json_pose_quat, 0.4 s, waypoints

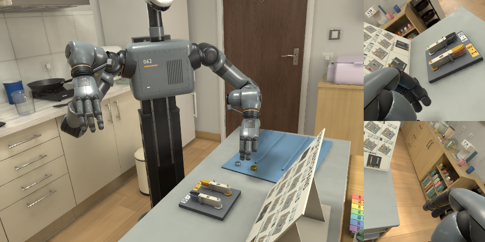R 480 -301 324, 0 1 -100, 100 0 0, 96, tips 17 -13 122, 29 106 123, 6 107 125, -18 107 121. L 468 213 92, 1 -1 -100, -86 52 -1, 32, tips 17 -22 123, 26 -71 124, 6 -72 124, -13 -40 66. Base. Camera 1334 -259 596, -91 24 -34, 28 96 -7
{"right": {"position": [0.480, -0.301, 0.324], "rotation": [0.003, -0.707, -0.707, -0.001], "gripper": 0.096, "thumb": [0.017, -0.013, 0.122], "index": [0.029, 0.106, 0.123], "middle": [0.006, 0.107, 0.125], "ring": [-0.018, 0.107, 0.121]}, "left": {"position": [0.468, 0.213, 0.092], "rotation": [0.001, 0.492, -0.871, 0.008], "gripper": 0.032, "thumb": [0.017, -0.022, 0.123], "index": [0.026, -0.071, 0.124], "middle": [0.006, -0.072, 0.124], "ring": [-0.013, -0.040, 0.066]}, "base": [0.000, 0.000, 0.000]}

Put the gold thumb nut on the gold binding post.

{"right": {"position": [0.480, -0.301, 0.325]}, "left": {"position": [0.441, 0.255, 0.053], "rotation": [-0.002, 0.497, -0.868, 0.000], "gripper": 0.031, "thumb": [0.016, -0.023, 0.123], "index": [0.026, -0.071, 0.125], "middle": [0.006, -0.071, 0.124], "ring": [-0.013, -0.040, 0.067]}}
